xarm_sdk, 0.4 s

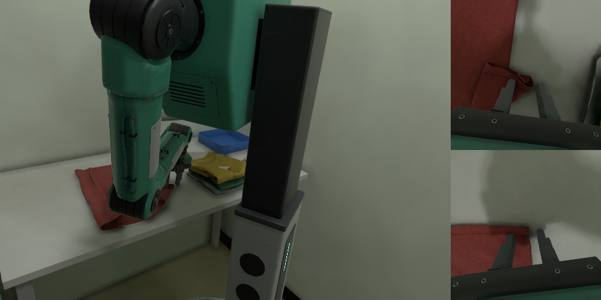R 548 -275 20, 7 -1 -100, -37 -93 -2, 36. L 304 -189 22, 15 -5 -99, -47 -88 -2, 36. Base. Camera -286 667 603, 38 -84 -38, -89 -44 9
right.set_servo_cartesian([547.5, -275.4, 19.6, -178.9, -3.6, -22.1])
right.set_gripper_position(275)
left.set_servo_cartesian([304.0, -188.7, 22.2, -178.6, -9.2, -28.4])
left.set_gripper_position(277)
base.move(0.0, 0.0, 0.0)

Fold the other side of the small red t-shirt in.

right.set_servo_cartesian([547.6, -275.2, 14.3, -178.9, -3.6, -22.1])
left.set_servo_cartesian([305.1, -189.0, 17.0, -178.6, -9.2, -28.4])
